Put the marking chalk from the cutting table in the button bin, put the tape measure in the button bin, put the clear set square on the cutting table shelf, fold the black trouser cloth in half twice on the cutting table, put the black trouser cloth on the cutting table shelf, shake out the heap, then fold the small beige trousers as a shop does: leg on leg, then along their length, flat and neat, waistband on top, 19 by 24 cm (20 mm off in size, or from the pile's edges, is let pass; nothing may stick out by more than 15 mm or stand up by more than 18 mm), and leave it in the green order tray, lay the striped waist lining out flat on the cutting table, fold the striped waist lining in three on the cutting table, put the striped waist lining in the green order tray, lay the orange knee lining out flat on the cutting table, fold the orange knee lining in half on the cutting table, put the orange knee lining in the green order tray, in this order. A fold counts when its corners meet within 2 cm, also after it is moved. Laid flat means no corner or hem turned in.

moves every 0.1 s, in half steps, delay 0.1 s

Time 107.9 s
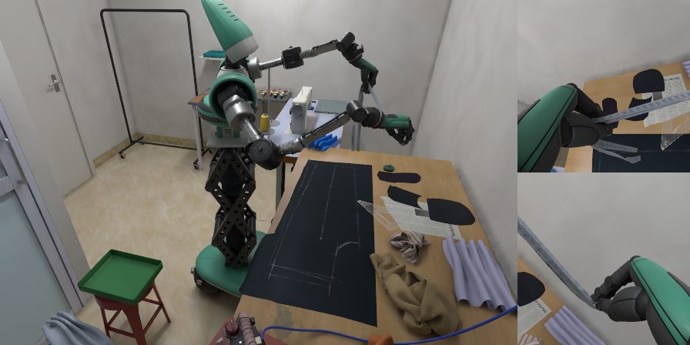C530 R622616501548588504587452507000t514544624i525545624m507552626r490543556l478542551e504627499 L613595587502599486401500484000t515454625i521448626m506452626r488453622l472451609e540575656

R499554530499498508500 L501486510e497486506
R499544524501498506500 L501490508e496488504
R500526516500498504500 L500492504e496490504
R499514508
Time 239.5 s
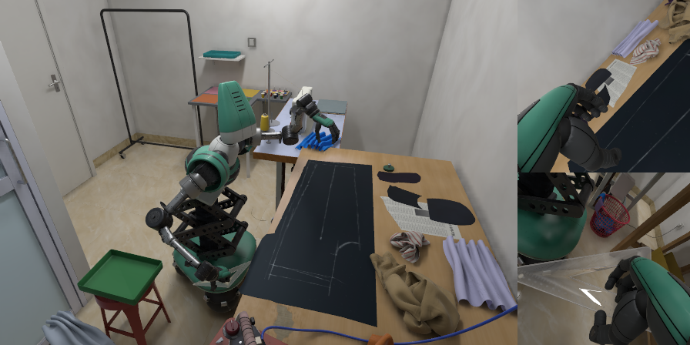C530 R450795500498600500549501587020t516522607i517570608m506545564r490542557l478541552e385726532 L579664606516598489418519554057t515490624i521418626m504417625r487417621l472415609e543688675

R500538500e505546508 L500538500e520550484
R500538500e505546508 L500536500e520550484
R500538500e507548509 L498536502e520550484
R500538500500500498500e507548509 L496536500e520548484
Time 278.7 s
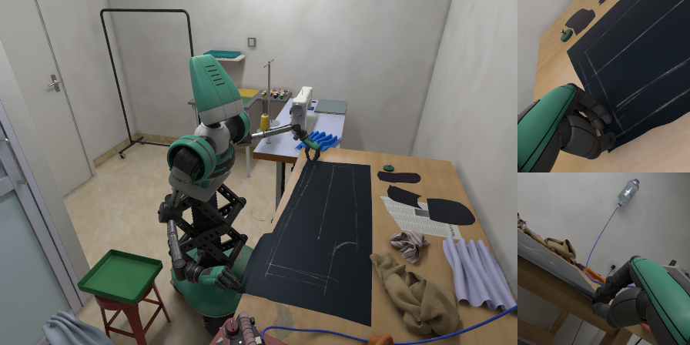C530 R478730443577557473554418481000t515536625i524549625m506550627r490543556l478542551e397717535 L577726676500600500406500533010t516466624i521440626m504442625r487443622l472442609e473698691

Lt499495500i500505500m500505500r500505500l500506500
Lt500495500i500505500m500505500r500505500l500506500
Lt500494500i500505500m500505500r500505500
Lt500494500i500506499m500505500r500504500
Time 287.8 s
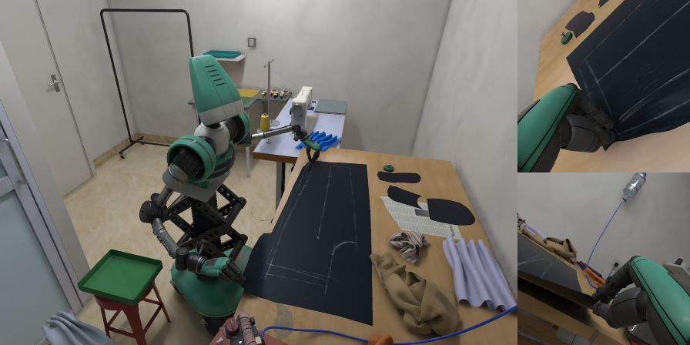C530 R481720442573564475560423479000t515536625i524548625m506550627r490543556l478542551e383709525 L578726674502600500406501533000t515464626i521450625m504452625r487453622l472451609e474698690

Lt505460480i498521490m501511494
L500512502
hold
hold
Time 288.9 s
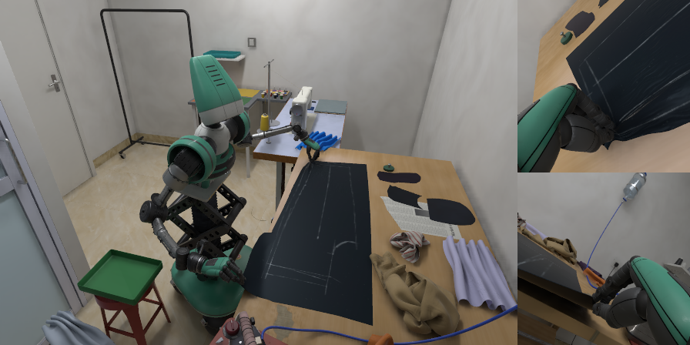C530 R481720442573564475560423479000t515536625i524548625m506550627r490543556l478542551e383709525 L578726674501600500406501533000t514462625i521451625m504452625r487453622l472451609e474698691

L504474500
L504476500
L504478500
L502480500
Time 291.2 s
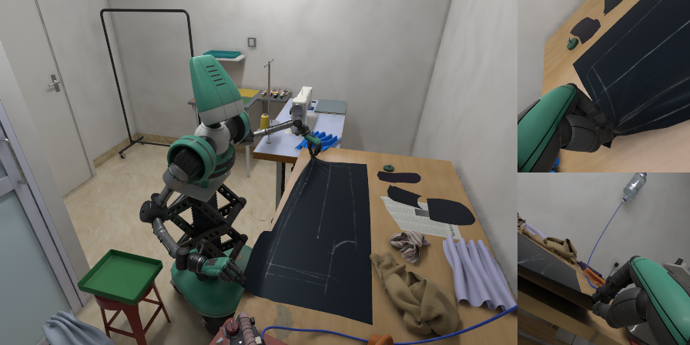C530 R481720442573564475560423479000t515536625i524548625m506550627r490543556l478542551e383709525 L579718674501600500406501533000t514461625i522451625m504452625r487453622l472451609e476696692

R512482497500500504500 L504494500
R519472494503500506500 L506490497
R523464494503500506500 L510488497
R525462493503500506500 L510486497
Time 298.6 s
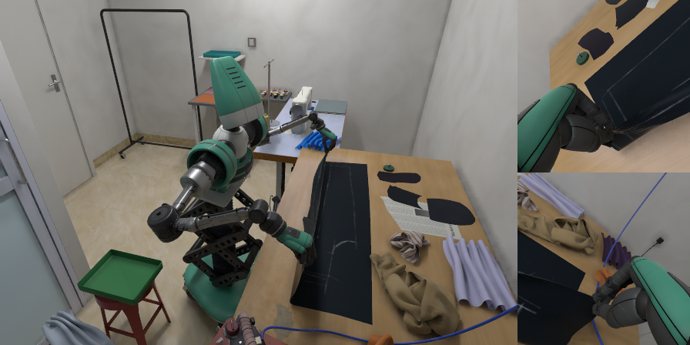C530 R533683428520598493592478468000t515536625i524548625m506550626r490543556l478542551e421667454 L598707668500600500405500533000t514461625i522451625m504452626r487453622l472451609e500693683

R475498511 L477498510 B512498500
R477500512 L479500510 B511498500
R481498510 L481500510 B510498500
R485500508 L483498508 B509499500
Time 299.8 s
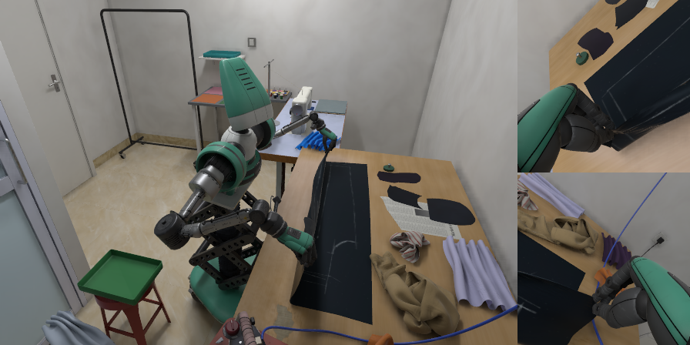C530 R533683428520598493592479468000t515536625i524548625m506550626r490543556l478542551e425675455 L599707668500600500406500533000t514461625i522451625m504452626r487453622l472451609e502696677

hold
hold
hold
hold
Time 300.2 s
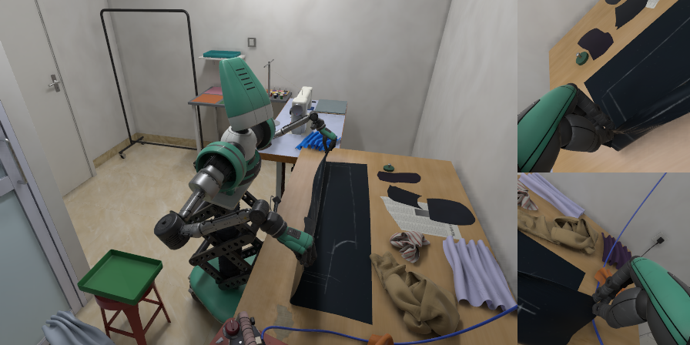C530 R533683428520598493592479468000t515536625i524548625m506550626r490543556l478542551e425675455 L599707668500600500406500533000t514461625i522451625m504452626r487453622l472451609e502696677

hold
hold
hold
hold
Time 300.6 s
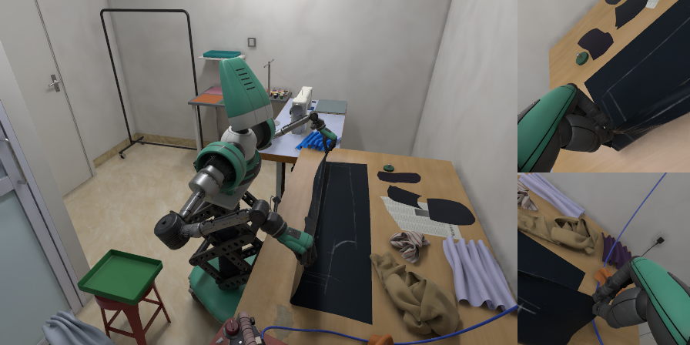C530 R533683428520598493592479468000t515536625i524548625m506550626r490543556l478542551e425675455 L599707668500600500406500533000t514461625i522451625m504452626r487453622l472451609e502696677

hold
R508506497500500502500 L504502500
R519514494502500504500 L508504497
R531522493503500508500 L514508497
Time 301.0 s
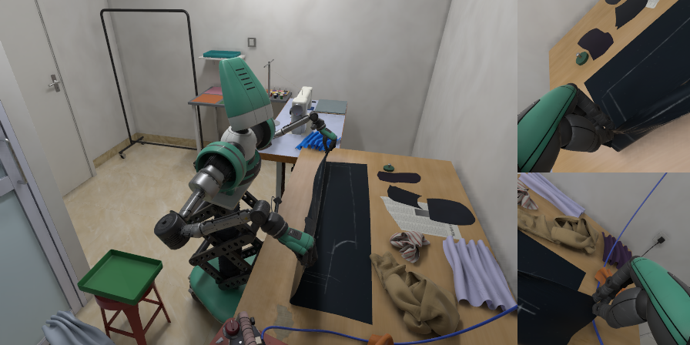C530 R534684427519598494593480468000t515536625i524548625m506550626r490543556l478542551e425674454 L599707668500600500406500533000t514461625i522451625m504452626r487453622l472451609e502696677

R539530490503500510500 L516510496
R543532489503500510500 L518512496
R545532489503500510500 L517512494
R543532489503500510500 L518510496
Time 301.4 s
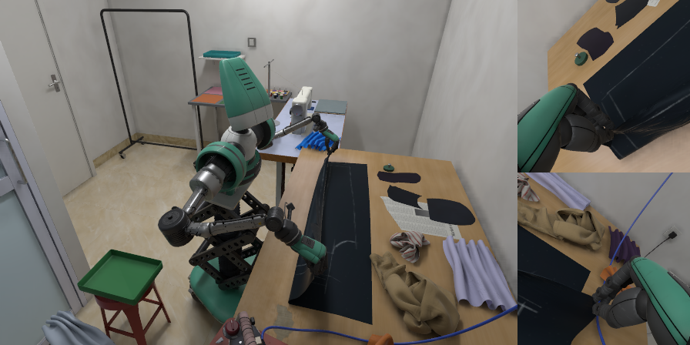C530 R542691425512599496594487468000t515536625i524548625m506550626r490543556l478542551e431666449 L603710667500600500406499533000t514461625i522451625m504452626r487453622l472451609e504695677

R543532489503500510500 L518510496
R543532489503500510500 L520510496500500498500
R543532489503500510500 L518512496
R543534489503500510500 L517512494500500500500
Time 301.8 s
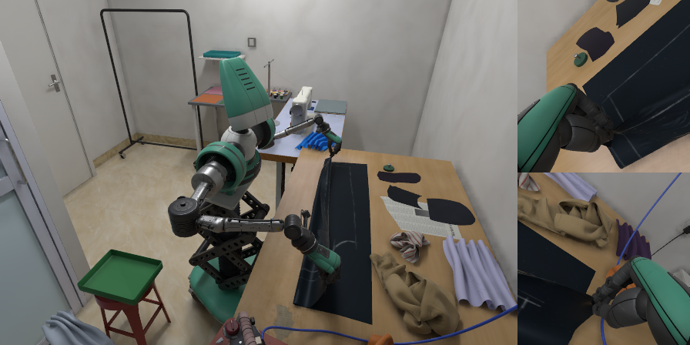C530 R551698422504600499595496468000t515536625i524548625m506550626r490543556l478542551e440652444 L607712666500600500406500533000t514461625i522451625m504452626r487453622l472451609e506695677

R543534489503500510500 L517510494500500502500
R543534487503500510500 L519512494501500506500
R543532487503500508500 L520510496503500508500
R543532487503500508500 L520510496503500508500
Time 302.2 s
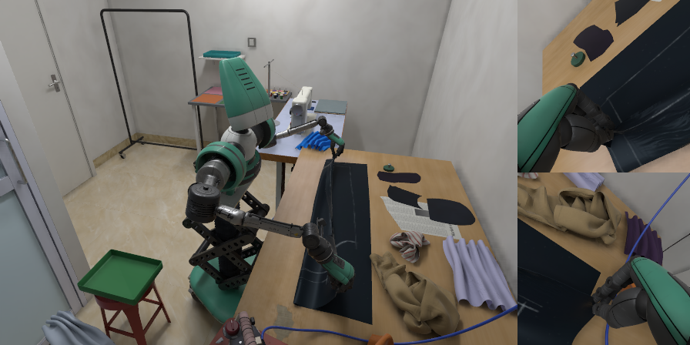C530 R559705420496600501595504468000t515536625i524548625m506550626r490543556l478542551e455638443 L610715665497600501406497533000t514461625i522451625m504452626r487453622l472451609e510693678

R541532488503500508500 L519510494503500508500
R541534488503500508500 L519510494503500510500
R541532490503500508500 L517510494503500510500
R533526490503500508500 L514508497503500506500
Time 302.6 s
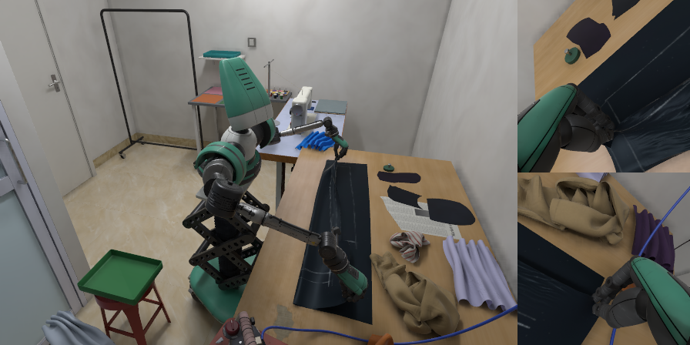C530 R568712417490599504594511468000t515536625i524548625m506550626r490543556l478542551e471635445 L614717664490599503406489533000t514461625i522451625m504452626r487453622l472451609e516689679

R523518494 L510506499502500504500
R512510497
hold
hold
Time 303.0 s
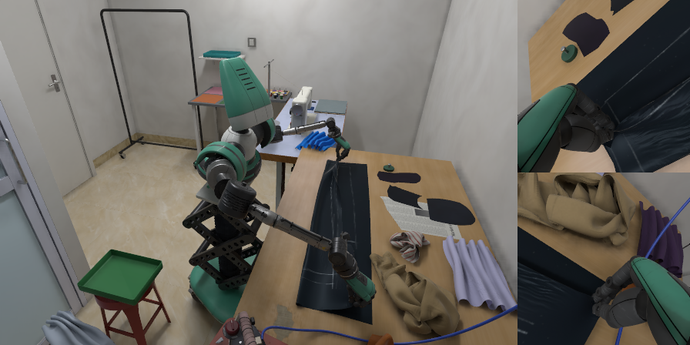C530 R573716416487599505594514468000t515536625i524548625m506550626r490543556l478542551e480637447 L616718663487599505406486532000t514461625i522451625m504452626r487453622l472451609e519687679

hold
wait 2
R498498498 L500498498
hold
hold
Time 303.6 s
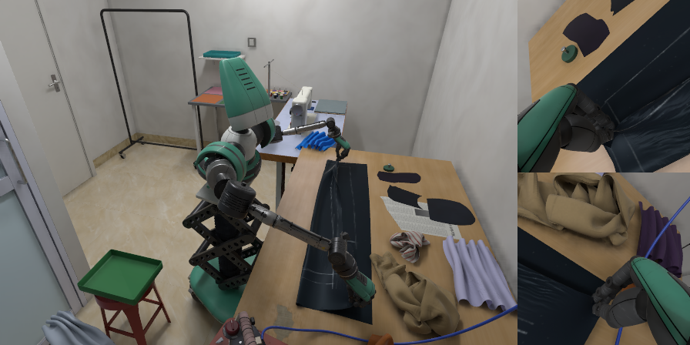C530 R573716416488599505594513468000t515536625i524548625m506550626r490543556l478542551e480637447 L616718663487599505406486532000t514461625i522451625m504452626r487453622l472451609e519687679

hold
R500500500500500502500
R502500498 L500500500
R506504497 L502502500
R512510497500502498500 L504504498
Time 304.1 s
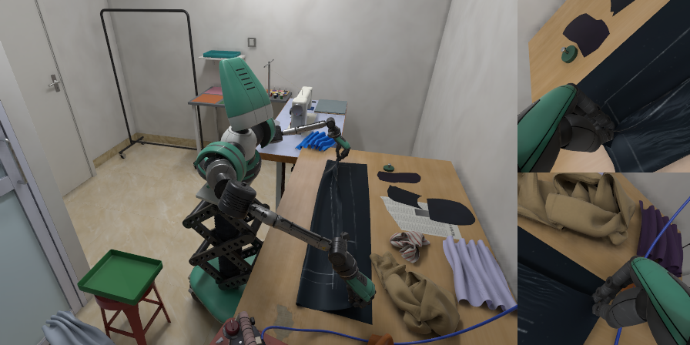C530 R572715416487599505594514468000t515536625i524548625m506550626r490543556l478542551e481637447 L616718663487599505406487532000t514461625i522451625m504452626r487453622l472451609e519687679

R521516494 L508508497
R527520489500500498500 L510510495
R529524489498500498500e538516514 L512512495
R529524489498500496500e536516514 L510512495
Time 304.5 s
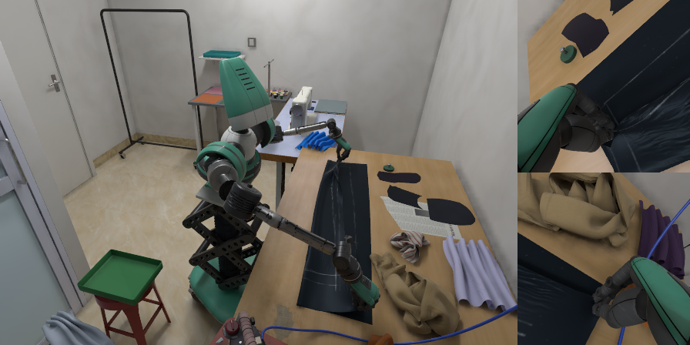C530 R576719414488599505594513468000t515536625i524548625m506550626r490543556l478542551e486640448 L617719662487599504406486532000t514461625i522451625m504452626r487453622l472451609e520687678

R527522489e538518516 L510510495
R523524490e544514521 L510512495
R521516492500500498500e543500526 L508506497500500500500
R515512494e535500522 L504508498
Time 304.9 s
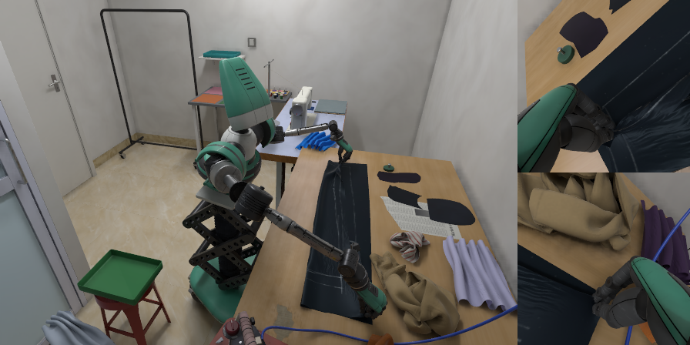C530 R582724412489599504594511468000t515536625i524548625m506550626r490543556l478542551e494643452 L620722661487599505406486532000t514461625i522451625m504452626r487453622l472451609e522687677

R510502495498500498500e519498512
hold
L500498500
hold
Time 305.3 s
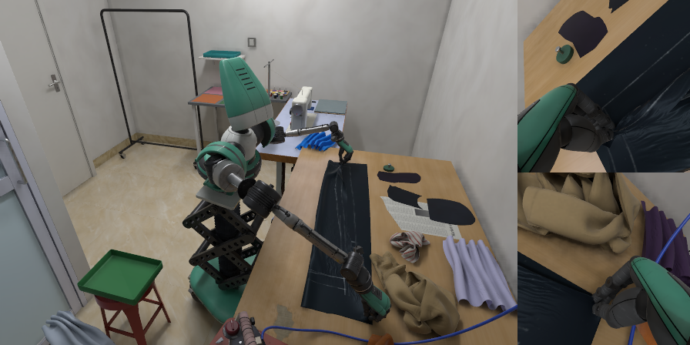C530 R585725411490599503594510468000t515536625i524548625m506550626r490543556l478542551e499643455 L620723661487599505406486532000t514461625i522451625m504452626r487453622l472451609e522687677

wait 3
Rt505538481
Rt504530487i496489495m499488492r500499501l501499501 Lt505471486i498513494m501506496r500496500l499497501
R500500500t501510496i500507501m500504497r500498503l501498503 Lt503492495i499496499m500491499r500487501l499488501
Rt500491499i501517501m501519500r500496507l501497506 Lt501512499i500482500m500481499r500481501l500481501
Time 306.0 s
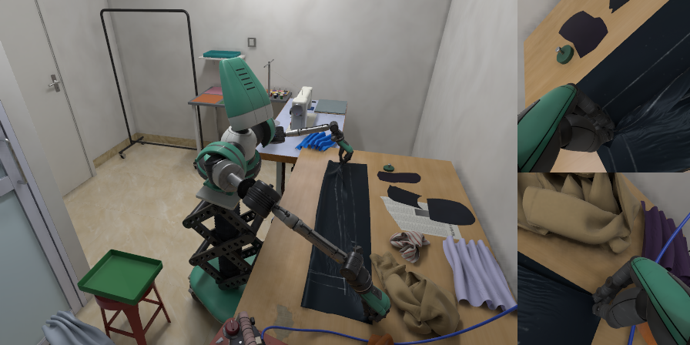C530 R585725411490599503594510468000t515536625i523548625m506550626r490543556l478542551e499643455 L620723661487599505406486532000t514461625i522451625m504452626r487453622l472451609e523687677

Rt501486500i502520500m502520500r500498508l501498507 Lt501517500i500481501m501482501r500482500l501480499
Rt500482501i501517499m501517500l500499505 Lt501521501i499481499m501485500l501488499
Rt500491500i500509499m500506499r500501503 Lt500510501i499492500r500494499l501494499
Rt500498500i500502500m500501500r500500502l500500501 Lt500502500m500497500
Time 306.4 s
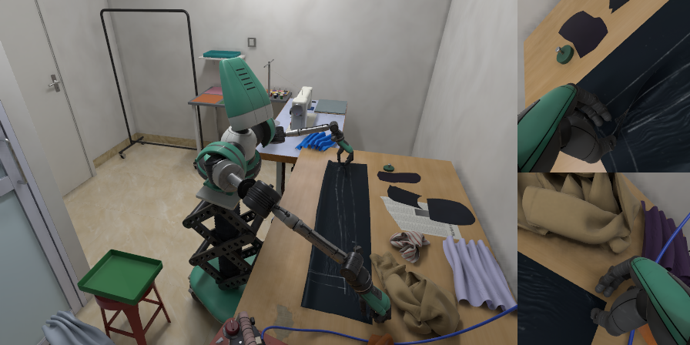C530 R585725411490599503594510468028t515525624i524568626m507569625r490540564l479539558e499643455 L620723661487599505406486532027t515474624i522432626m504432626r487432622l472429609e523687677

Li500501500
hold
Lm500501500
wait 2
R494484503500500496500t500498500i500502500m500502500 L506484497497500494500t500502500i500498500m500498500r500497500l500497500
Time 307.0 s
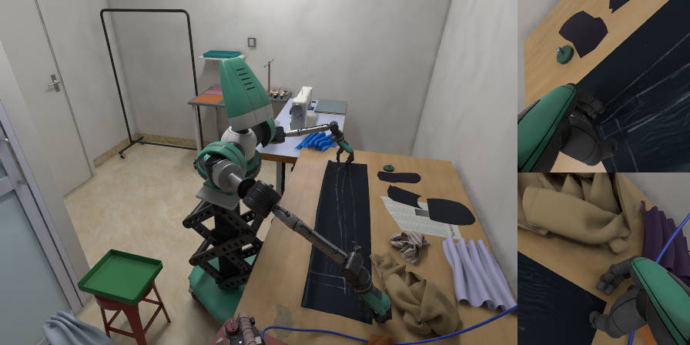C530 R585725411490599503594510468032t515523624i524570626m506570625r490540566l479539559e499643455 L620723661487599505406486532031t515476624i521430625m504430625r487430622l473428609e523687677

R488468505499500492500e466468483 L514466495495500486500
R483448508497500490500i500502500e454456479 L519446488494502481500t500502500l500498500
R475438511497500490500e448444483 L518432480494506479500e500500500
R469436515497500492500e447440490 L513424468494510485500e507488505
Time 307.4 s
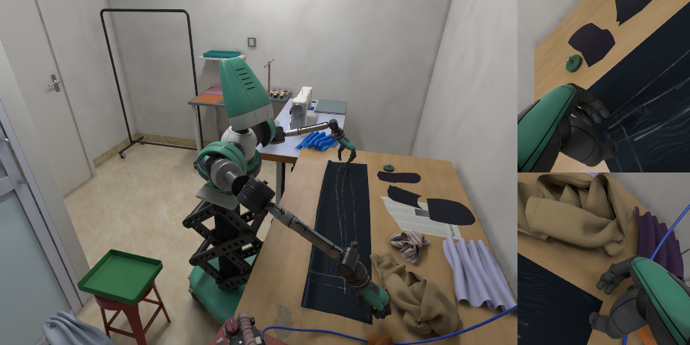C530 R583719412495600502594506467035t515522624i524572626m507572625r490540566l479539559e493637452 L623716660495600502406495533035t515478624i521428625m504428625r487427622l473425609e522687677

R466434518e447442496 L504422461495514490500e513478507
R464438518500500498500e448446499 L498424458495516492500
R466440518500500498500 L498424460495516492500
R469452513 L499438468497514494500
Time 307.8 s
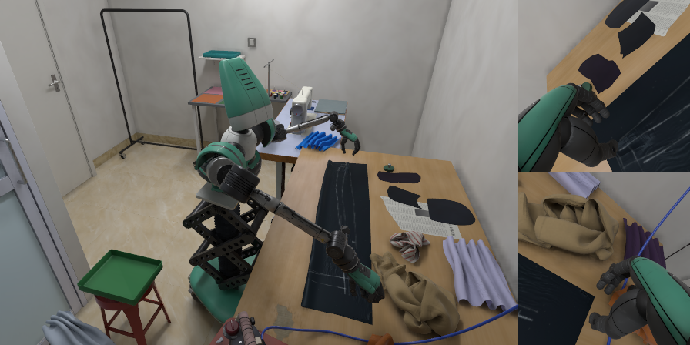C530 R576706415499600500594501467036t515522624i524572626m507572625r490540566l479539559e482624451 L625700652505600498409505542035t515478624i521428625m504428625r487427622l473425609e525684678

R479466508500500500500 L499456476498510496500
R490480505 L501476486
hold
hold
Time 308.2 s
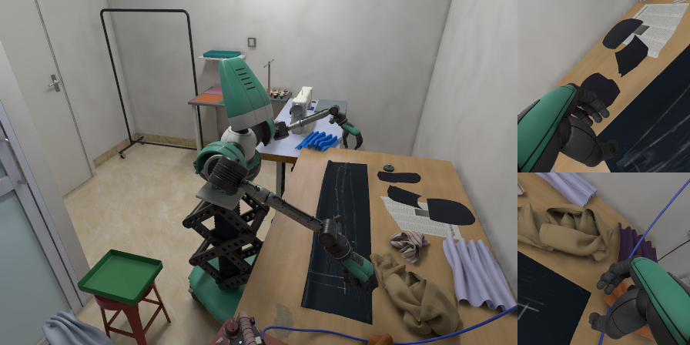C530 R571698417500600500594500467036t515522624i524572626m507572625r490540566l479539559e475619451 L625690646507600496413508548035t515478624i521428625m504428625r487427622l473425609e527681678

hold
R498500500
R496500500500498500500
R490502503502498500500
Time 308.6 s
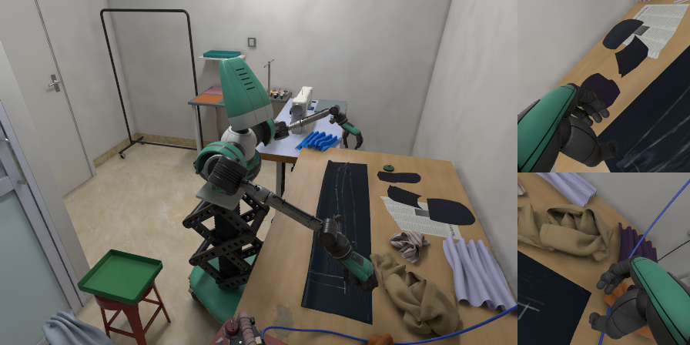C530 R571698417500600500594500467036t515522624i524572626m507572625r490540566l479539559e475619451 L625690646507600496413508548035t515478624i521428625m504428625r487427622l473425609e527681678

R483506506504496502500e477514488
R473508509506494503500e466522483
R465508512506494503500e454526481 L498498500
R458508517508492501500e443534478
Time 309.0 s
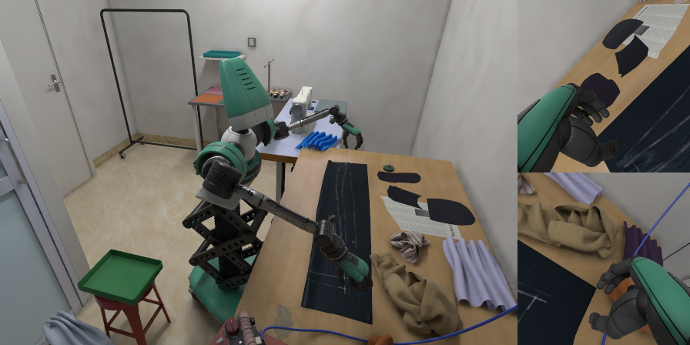C530 R567700419498600503595502470036t515522624i524572626m507572625r490540566l479539559e470621449 L625691646507600496413508548035t515478624i521428625m504428625r487427622l473425609e527681678

R454506521508490501500e437548476
R454506525508488499500e433558479
R456500525506486497500e432566483
R457496527504486496500e428572489
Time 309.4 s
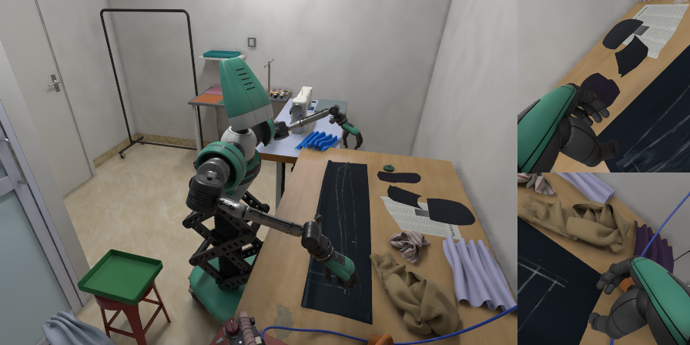C530 R558701424498600509597503478036t515522624i524572626m507572625r490540566l479539559e457631445 L624690646507600495413508548035t515478624i521428625m504428625r487427622l473425609e527681678

R458492525501488494500e435582493
R462488522499490492500
R463484516495492490500
R467484514493494489500
